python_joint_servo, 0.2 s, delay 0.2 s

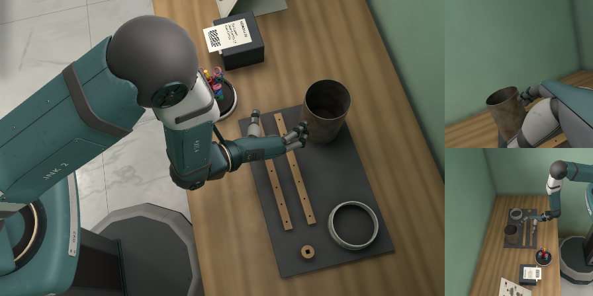R joints -13 62 127 -80 69, 557 157 146, 53 70 -47, 82 -57 7, 94, tips 15 -8 124, 23 101 125, 7 101 125. Torso joints 791. Base. Camera 418 -187 945, 1 36 -93, 97 -22 -8
arm.servo_j([-0.235, 1.087, 2.213, -1.393, 1.202])
arm.gripper.move(0.094)
arm.move_thumb(0.015, -0.008, 0.124)
arm.move_index(0.023, 0.101, 0.125)
arm.move_middle(0.007, 0.101, 0.125)
torso.move(0.791)
base.move(0.000, 0.000, 0.000)

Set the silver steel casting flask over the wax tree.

arm.servo_j([-0.173, 1.247, 2.033, -1.559, 1.419])
arm.move_middle(0.006, 0.101, 0.125)
base.move(0.000, 0.000, 0.001)
